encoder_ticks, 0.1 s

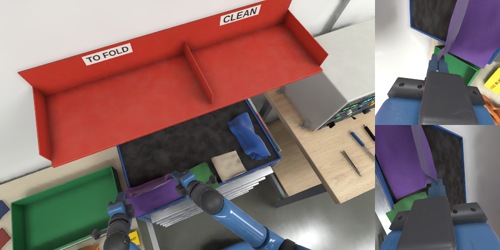R joints -36 22 95 -9 -66 -63, 617 141 100, 71 35 -62, 66 0 75, 2. L joints 23 13 112 21 -81 -110, 614 357 104, 75 -7 -66, -66 1 -75, 6. Torso joints 740. Base. Camera 390 156 991, 42 -14 -90, -37 -93 -2
1634,2304,3131,1947,1292,1327,2,2310,2197,3322,2286,1130,796,6,740,0,0,2048

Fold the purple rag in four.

1621,2276,3154,1932,1301,1339,0,2322,2159,3349,2300,1148,782,4,741,0,0,2048
